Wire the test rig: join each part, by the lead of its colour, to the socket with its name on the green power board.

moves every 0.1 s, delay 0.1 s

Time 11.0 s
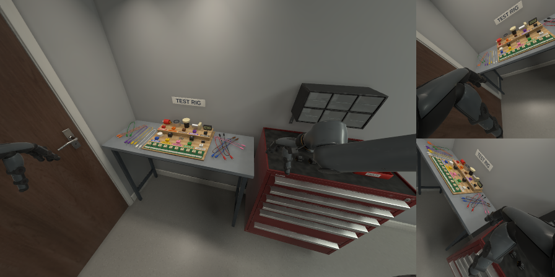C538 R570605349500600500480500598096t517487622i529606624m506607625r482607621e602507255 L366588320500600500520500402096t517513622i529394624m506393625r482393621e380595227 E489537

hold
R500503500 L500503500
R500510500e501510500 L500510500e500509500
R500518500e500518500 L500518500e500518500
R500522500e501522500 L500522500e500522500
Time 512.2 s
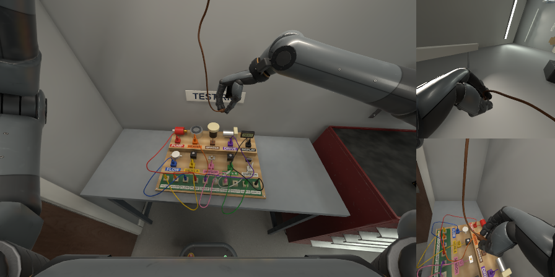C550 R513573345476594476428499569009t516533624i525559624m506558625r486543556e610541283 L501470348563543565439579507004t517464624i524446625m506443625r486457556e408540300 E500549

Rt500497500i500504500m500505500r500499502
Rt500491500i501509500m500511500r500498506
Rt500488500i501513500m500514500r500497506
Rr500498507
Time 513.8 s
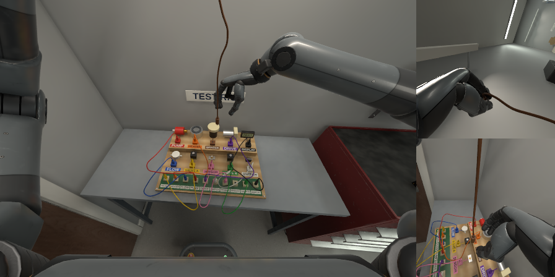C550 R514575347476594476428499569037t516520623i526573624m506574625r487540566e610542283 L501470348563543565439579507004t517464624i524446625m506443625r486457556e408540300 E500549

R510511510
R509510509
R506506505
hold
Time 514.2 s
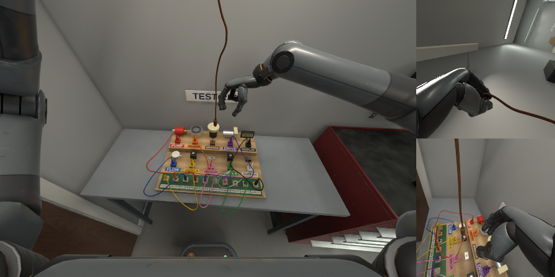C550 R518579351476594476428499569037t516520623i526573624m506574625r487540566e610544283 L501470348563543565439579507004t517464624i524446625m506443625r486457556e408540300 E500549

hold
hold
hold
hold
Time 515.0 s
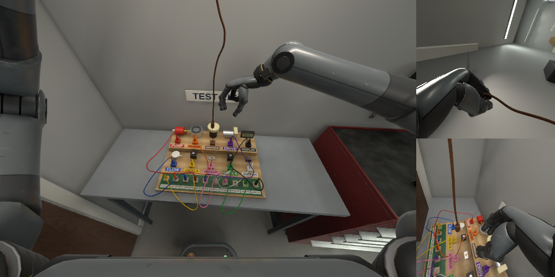C550 R518579351476594476428499569037t516520623i526573624m506574625r487540566e611544283 L501470348563543565439579507004t517464624i524446625m506443625r486457556e408540300 E500549

R492503494499500500500e499497501
R483507486
R479508482
R478509481
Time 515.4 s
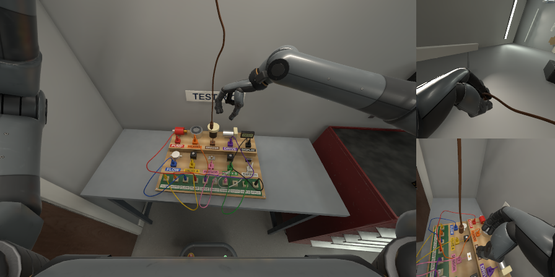C550 R514582348477594475428500569037t516520623i526573624m506574625r487540566e610544283 L501470348563543565439579507003t517465623i524446625m506443624r486457556e408540300 E500549

R485506488
hold
R500500499
hold
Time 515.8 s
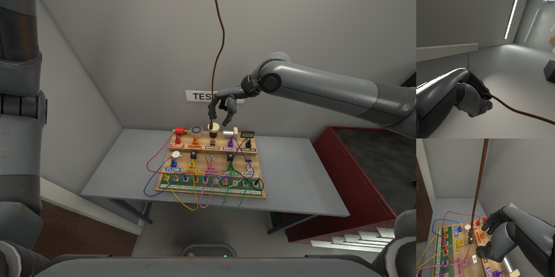C550 R509584344477594476428500569037t516520623i526573624m506574625r487540566e610545284 L501470348563543565439579507003t517465623i524446625m506443624r486457556e408540300 E500549

R500500500
hold
hold
hold
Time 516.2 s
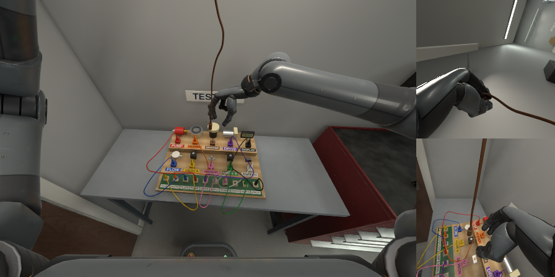C550 R509584344476594475428500569037t516520623i526573624m506574625r487540566e610545284 L501470348563543565439579507003t517465623i524446625m506443624r486457556e408540300 E500549

hold
hold
hold
hold
R490501495500501500500
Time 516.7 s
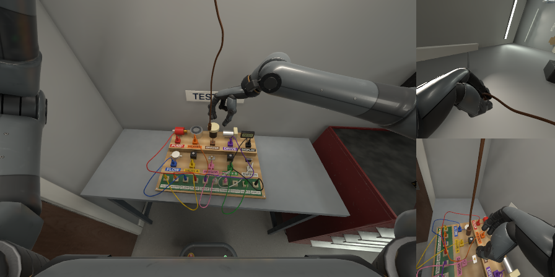C550 R509584344476594475428500569037t516520623i526573624m506574625r487540566e610545284 L501470348563543565439579507003t517465623i524446625m506443624r486457556e408540300 E500549

R482502491
R486501493
hold
hold
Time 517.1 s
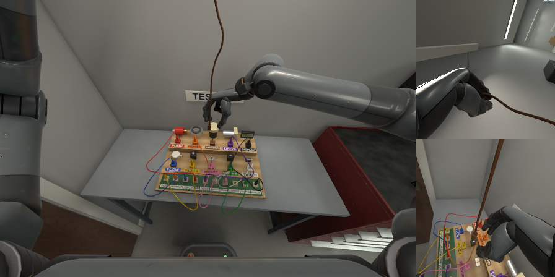C550 R504584341476594476428500570037t516520623i526573624m506574625r487540566e608545286 L501470348563543565439579507003t517465623i524446625m506443624r486457556e408540300 E500549

hold
hold
hold
hold
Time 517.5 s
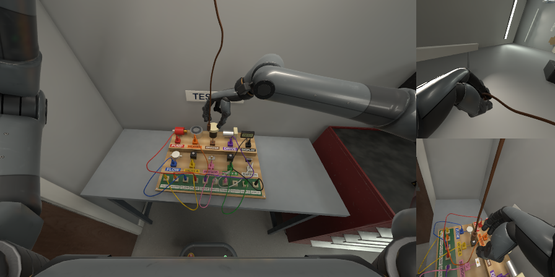C550 R504584341476594476428500570037t516520623i526573624m506574625r487540566e608545286 L501470348563543565439579507003t517465623i524446625m506443624r486457556e408540300 E500549

R494500493t501505500i500496500m500495500
R489500487501499500500
R489499487i500496500m500495500
R492499491t500504500i500496500m500495500
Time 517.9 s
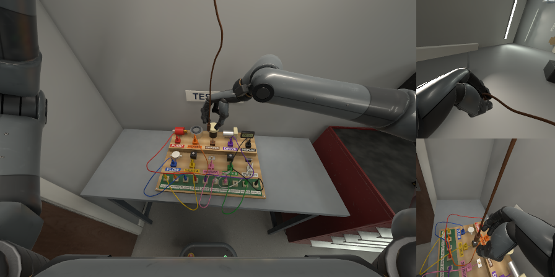C550 R502584338476594476428500569030t517523623i526571624m506570625r487540566e608545286 L501470348563543565439579507003t517465623i524446625m506443624r486457556e408540300 E500549

R495500495i500496500m500495500
Rt500503500i500496500m500495500
R500500500t500503500i500496500m500495500
Rt500504500i500496500m500495500
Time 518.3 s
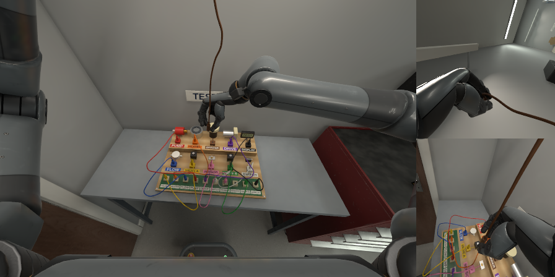C550 R499584336476594476428499569022t517527623i525567624m506565625r487540566e608545287 L501470348563543565439579507003t517465623i524446625m506443624r486457556e408540300 E500549

R500500499t500504500i500496500m500495500
Rt500504500i500496500m500495500
Rt500504500i500496500m500495500
Rt500504500i500496500m500495500
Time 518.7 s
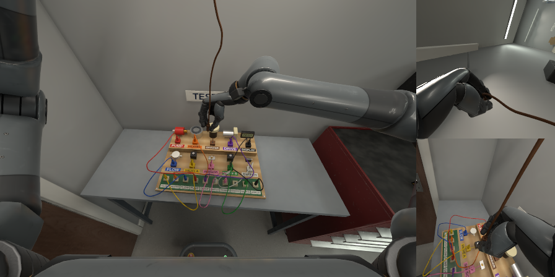C550 R499584336476594476428499569012t517531623i525561624m506558625r487540566e608545287 L501470348563543565439579507003t517465623i524446625m506443624r486457556e408540300 E500549

Rt500504500i500496500m500494500
Rt500499500i500495500m500499499
Rt500501500i500498500m500498499
Rt500508498i500498499m500496498r500500499
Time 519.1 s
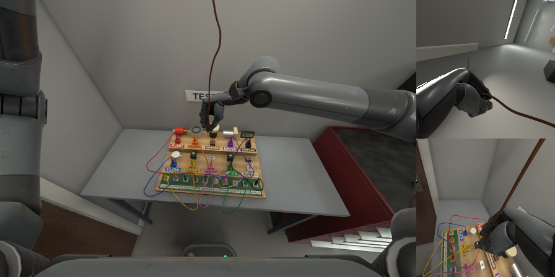C550 R499584336476594476428499569007t517533624i524557625m506555626r487540566e608545287 L501470348563543565439579507003t517465623i524446625m506443624r486457556e408540300 E500549

Rt501515495i500497498m500493497r500500497
R500500501t501518494i500494497m500492496 L500501500499500501500t504478491i499512495m500511494
R502501503i499493497r500500497 L499503500497499501500t504477491
R503503504i499492497m500491495r500500497 L497507500494498502500t504477491
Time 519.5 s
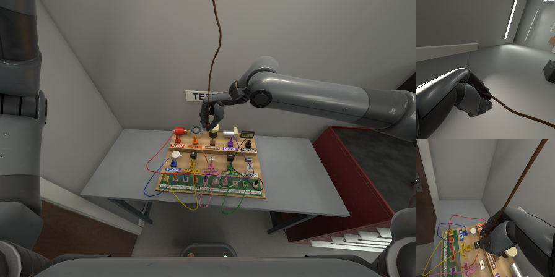C550 R499584336476594476428499569004t517536623i524558624m506554625r487540564e608545287 L501470348563544565438578507003t517464623i524446625m506443624r486457556e408540300 E500549

R503503504499500501500r500500497 L496512501491497504500m500512494
R503503504499499501500r500500497 L495516501488496506500
R505504505500499501500 L494519501486496507500
R506505507500499502500r500501497 L492521501484495507500
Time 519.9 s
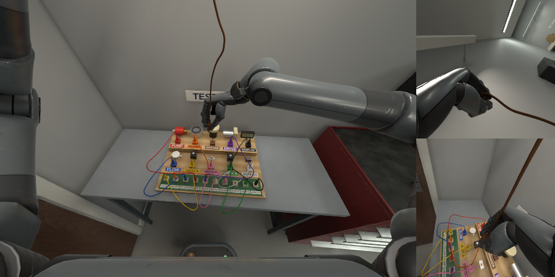C550 R501585338476594475427499569003t517536623i524557624m506554625r487540561e608546287 L500475348557555561434575494003t517464623i524446625m506443624r486457556e406538299 E500549

R508506508e503501497 L492522501483494507500
R508507509500499502500e503501497 L493523502483493507500
R509507510500499502500r500501499 L492523502484492506500
R510508510499499502500 L493524502484492506500
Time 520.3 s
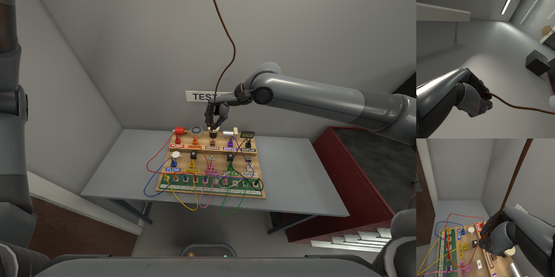C550 R504588341473593475426497568003t517536623i524557624m506554625r487541558e609547286 L496486348546574549428564471003t517464623i524446625m506443624r486457556e404536297 E500549

R511509511500499502500 L494525502484492506500
R512511511500499502500r500501499 L494525502484492505500
R513510511500499503500 L494525502485491505500
R514510511500498503500 L494526502485490505500
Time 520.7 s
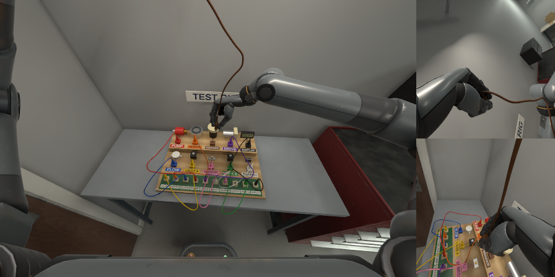C550 R508593346471592474425495567003t517536623i524557624m506554625r487542557e610550285 L493498349535587534429548449003t517464623i524446625m506443624r486457556e403534296 E500549

R515510511501498502500 L495527502485490505500
R515511510501499501500 L495527503485489504500
R515511509501499501500 L495527503486489504500
R515510508501499502500 L496528503486488504500e499498498
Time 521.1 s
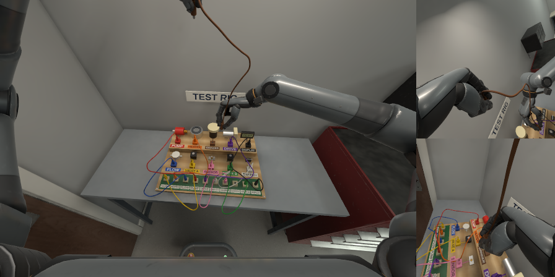C550 R515597351468591474424492565003t517536623i524557624m506554625r486543556e610553284 L490510349524595517436529429003t517464623i524446625m506443624r486457556e403533296 E500549

R516510507 L496528503487488503500
R517510507501499501500 L496529503487487503500
R517510506e503501496 L497530504487487503500
R517510504501499500500 L498530504488486503500
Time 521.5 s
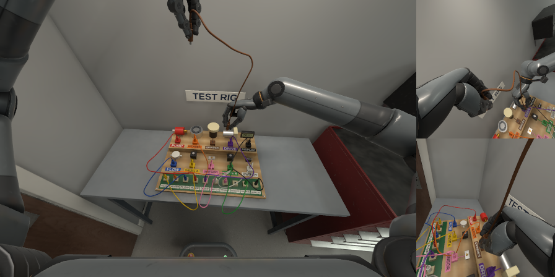C550 R522601355467591475423490563003t517536623i524557624m506554625r486543556e612556282 L488522350518598501450510414003t517464623i524446625m506443624r486457556e403533295 E500549

R518509504502499500500 L499530505489486503500
R518509503502499500500 L500531504489485502500
R519509502502499500500 L500532504490485502500
R518508500 L501532505491485502500
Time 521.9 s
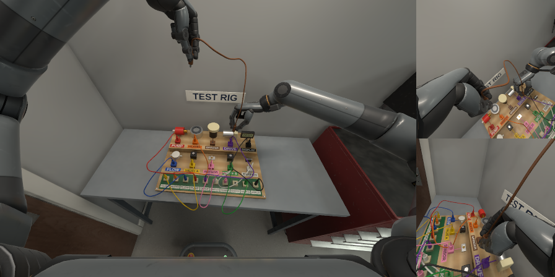C550 R529606356467591476422488562003t517536623i524557624m506554625r486543556e613557280 L487536352516598487470492405003t517464623i524446625m506443624r486457556e404535297 E500549

R518507499502500499500 L501533506491484502500
R519507498502500498500 L502534506492483502500
R519507498502500498500 L504535506494483503500
R518507496502500498500 L505536506495483503500
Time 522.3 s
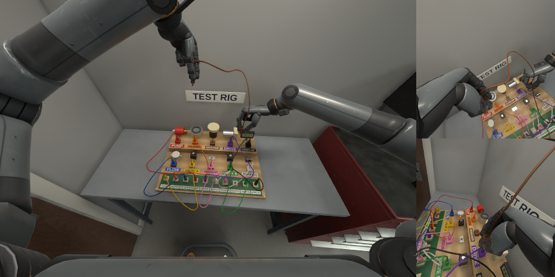C550 R536609356468592479422487561003t517536623i524557624m506554625r486543556e616558276 L488549353517596478490480403003t517464623i524446625m506443624r486457556e406538299 E500549

R519505495502500498500 L506536507496482502500e508508506
R518505494502500498500 L507537507497482502500e509507506
R518504493503500498500 L509539508499482503500
R518504492502501498500 L510539509501482503500
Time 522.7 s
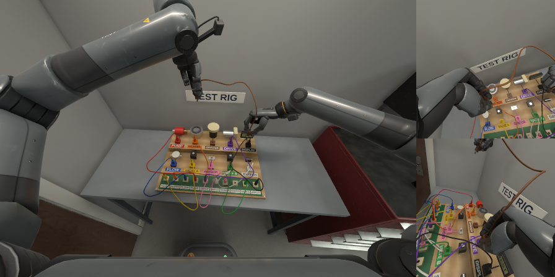C550 R546612355471594482422487561003t517536623i524557624m506554625r486543556e618557271 L491567357520595476521472406003t517464623i524446625m506443624r486457556e410542302 E500549

R518503492502501497500 L511540509502482503500
R516503492502501497500e505490488 L512541509504483503500
R514502493502501498500e505490490 L514542509506484504500
R512502493502501498500 L514541509508484505500
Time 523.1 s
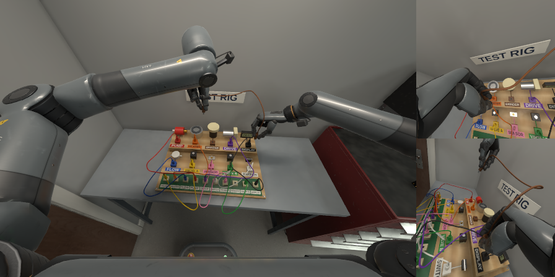C550 R554613351474596486422488562003t517536623i524557624m506554625r486543556e621553266 L495584361521596484547476415003t517464623i524446625m506443624r486457556e417548305 E500549

R512502492502501498500 L514541508509485506500
R512501492502501498500 L514540508510486506500
R510501494502501498500 L513538507512487506500e529515506
R507501495 L511534506512488506500e527511504
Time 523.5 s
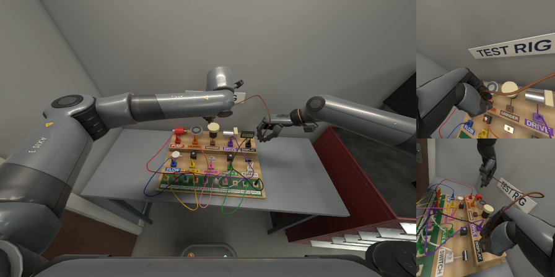C550 R558614349476597489423488562003t517536623i524557624m506554625r486543556e623550260 L501601365515599498564489424003t517464623i524446625m506443624r486457556e428555309 E500549

R505500496501500499500 L510528505510490506500
R504500496501501499500 L507521504508493505500
R505500496501501499500 L505515502506496503500
R503500497 L503507501504498502500
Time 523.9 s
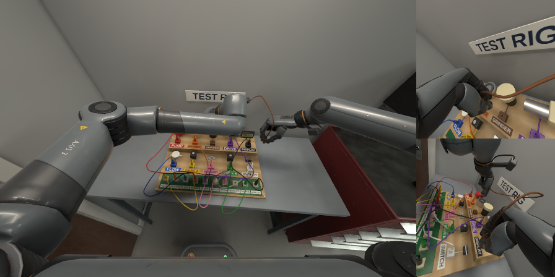C550 R562614346478597491423489563003t517536623i524557624m506554625r486543556e624548258 L505615369504599517577508437003t517464623i524446625m506443624r486457556e439560310 E500549

L501502499
hold
R500500500 L499500500
hold
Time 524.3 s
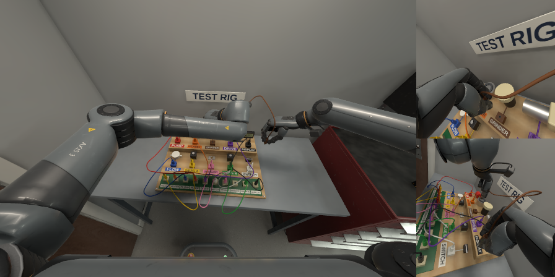C550 R563615346479597492423489563003t517536623i524557624m506554625r486543556e624547257 L506617369501598520578511438003t517464623i524446625m506443624r486457556e442561310 E500549

L499503500501500499500
L499509499503500498500
L498519498504499498500
L498529497506500498500
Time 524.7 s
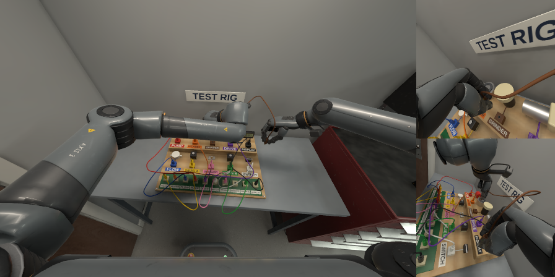C550 R563615346479597492423489563003t517536623i524557624m506554625r486543556e624547257 L506619369503597522578512439003t517464623i524446625m506443624r486457556e441563310 E500549

L498533497505500498500t502478491
L499531498503500498500e501513497
L500524499502500499500e503508498
L500517499
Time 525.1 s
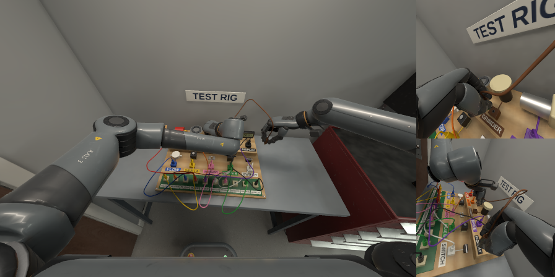C550 R563615346479597492423489563003t517536623i524557624m506554625r486543556e624547257 L505632368505596528579514440003t517464623i524447625m506443624r486457556e440569308 E500549

L500511500
L500508500
L500506499
Ri499491497m500492496 L499505499
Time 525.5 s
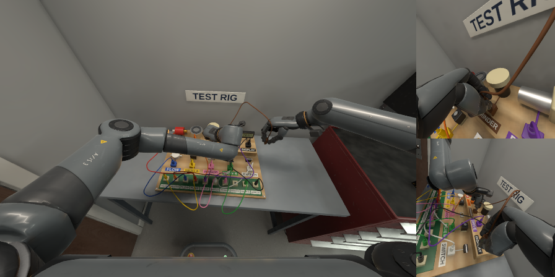C550 R563615346479597492423489563003t517536623i524557624m506554625r486543556e624547257 L506638369505595529579514440002t516464623i524447625m506443624r486457556e442572308 E500549

L499505500
hold
hold
hold
